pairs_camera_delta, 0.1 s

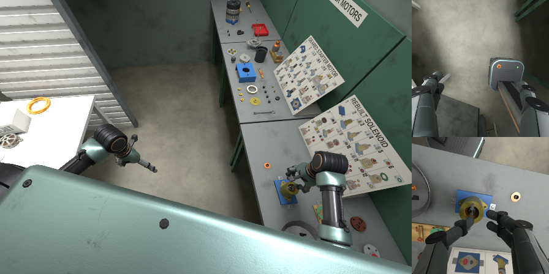R 380 190 731, 0 46 89, -33 -84 44, 21, tips 0 -20 146, 12 18 147, -12 18 147. L -288 122 717, 0 50 87, 97 21 -12, 126, tips 0 75 145, 12 -74 147, -12 -74 147. Base. Camera 1660, 0 -50 -86

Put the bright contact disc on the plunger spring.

R: position x=-3 y=-6 z=+3 grip=-1 thumb thumb_x=+0 thumb_y=+0 thumb_z=+0 index index_x=+0 index_y=+0 index_z=+0 middle middle_x=+0 middle_y=+0 middle_z=+0 | L: position x=+0 y=+0 z=+0
